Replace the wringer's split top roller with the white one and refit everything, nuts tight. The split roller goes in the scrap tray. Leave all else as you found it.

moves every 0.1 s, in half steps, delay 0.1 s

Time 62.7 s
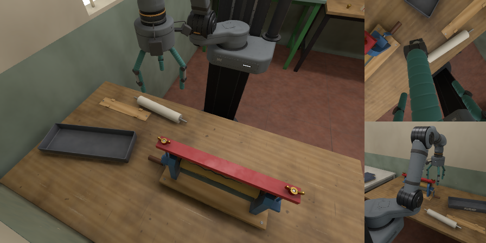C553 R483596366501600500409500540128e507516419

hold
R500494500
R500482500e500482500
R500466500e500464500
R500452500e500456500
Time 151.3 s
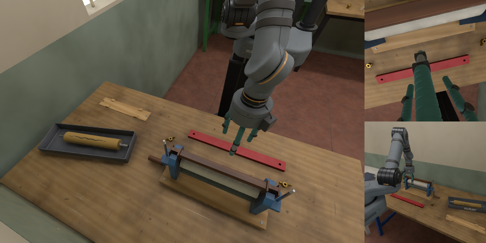C553 R546631330499600500401499488085e547515372

R535570554e514526502
R533566550
R527552542
R519536528
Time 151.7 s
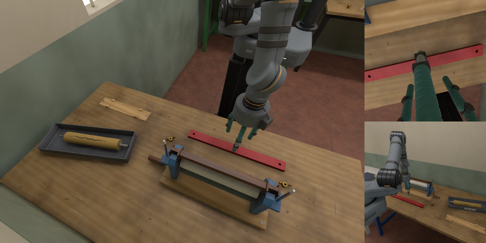C553 R553646341499600500401499489085e551521372

R512522514
hold
hold
hold
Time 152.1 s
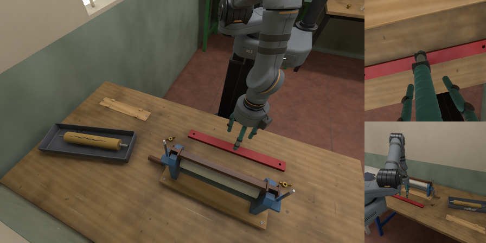C553 R555650344500600500401500488085e553523371

R500500500
hold
R500502500
hold
hold
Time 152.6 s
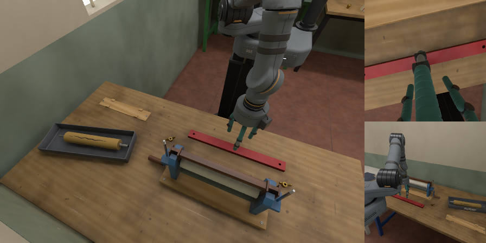C553 R555650344500600500401500488085e553523371

hold
R500512500500502500493
R499528498
R499546498
R499558498
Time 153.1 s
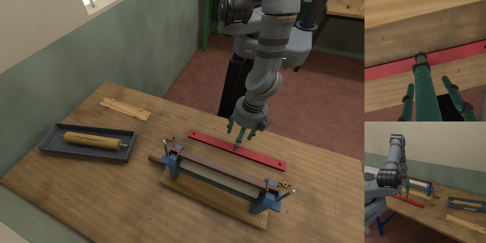C553 R555653344500600500401500489078e553526369

R500554500
R500542500500498500500
R500532500
R500522500500500500460
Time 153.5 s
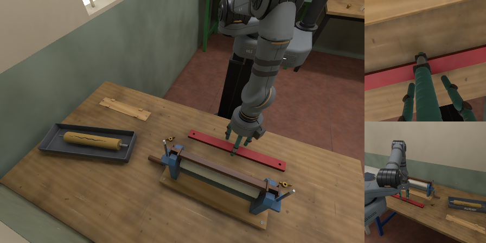C553 R555665344500600501401500489078e553535363

R500512500500500500460
R500506500500500500460
R500502500498500501460
R500500500498500501460
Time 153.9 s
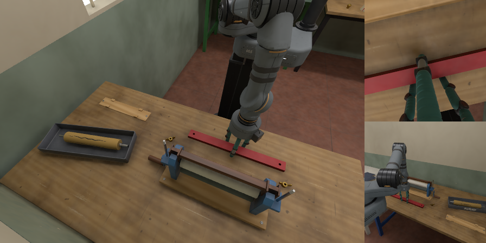C553 R555668344500600501401500489064e553538362

R500500500500500500490
R500500500500500500490
R500500500500500500490
hold
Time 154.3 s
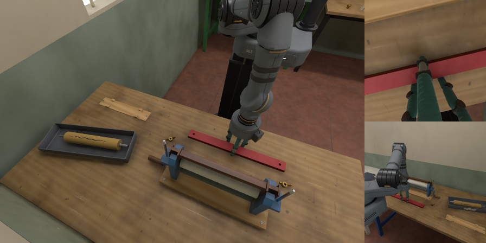C553 R555668344499600500401500489057e553538362

hold
hold
R500480500
R500456500
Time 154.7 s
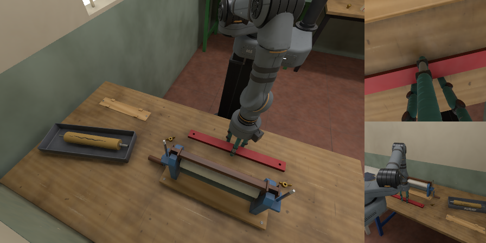C553 R555668344500600500401500489057e553538362

R499430498
R497408495
R491396487
R484394479
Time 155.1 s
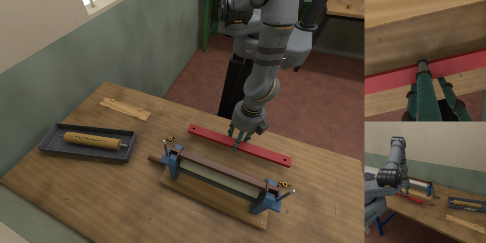C553 R554654343500600500401500489057e553526368

R478400466
R471406454
R463412443
R457420435
